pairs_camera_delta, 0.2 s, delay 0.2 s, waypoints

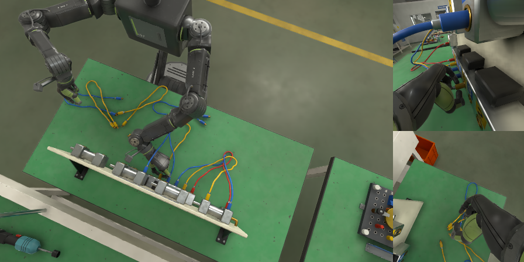R -512 -115 1086, 35 68 65, -75 -21 62, 14, tips 17 26 106, 17 67 108, 7 43 74, -10 40 66, -22 39 59. L -166 213 1195, 2 76 66, -91 -26 33, 8, tips 16 -30 106, 18 -61 108, 7 -45 63, -10 -44 56, -22 -42 51. Base. Camera 2110, 0 -24 -97

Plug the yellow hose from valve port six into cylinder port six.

R: position x=+0 y=+0 z=+0 rotation rx=+0.1 ry=+0.4 rz=+0.0 grip=+1 index index_x=+0 index_y=+0 index_z=+0 middle middle_x=-1 middle_y=+0 middle_z=-1 ring ring_x=+0 ring_y=+1 ring_z=-1 little little_x=+1 little_y=+0 little_z=-1 | L: position x=+0 y=-53 z=-8 rotation rx=-0.1 ry=+0.0 rz=-0.3 grip=+9 thumb thumb_x=+1 thumb_y=+5 thumb_z=+0 index index_x=-1 index_y=-7 index_z=-1 middle middle_x=-1 middle_y=+1 middle_z=+10 ring ring_x=+0 ring_y=+5 ring_z=+7 little little_x=+0 little_y=+2 little_z=+6 | base forward=+0 left=+0 turn_left=+0.0
